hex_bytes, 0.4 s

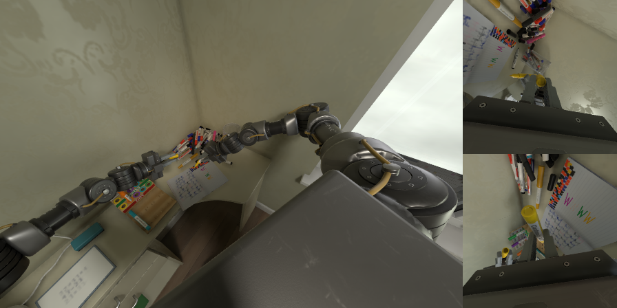R -145 612 488, -75 65 10, 64 76 -14, 15. L -269 549 446, 57 35 75, -1 -90 43, 17. Base. Camera 758, 0 76 65, 100 0 0

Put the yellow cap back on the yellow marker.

83470A80490E6D9B6FFF7800800800800800800FFF800800800
